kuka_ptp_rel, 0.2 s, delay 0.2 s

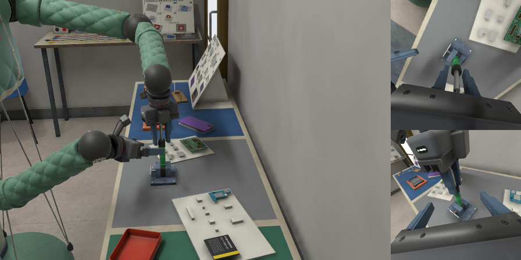R joints 5 11 17 116 70 -84 129, 699 -300 146, 54 75 -37, 81 -58 0, 110. L joints 80 4 -94 82 -100 84 -163, 742 -245 140, 0 0 -100, 88 47 0, 33. Torso joints 778. Base. Camera 902 -1485 743, -4 91 -42, 100 3 -2

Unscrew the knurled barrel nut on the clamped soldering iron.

L: PTP_REL {A1 -0.12, A2 -0.02, A3 0.09, A4 -0.10, A5 -0.01, A6 -0.13, A7 0.64}
L: GRIP(0.0)
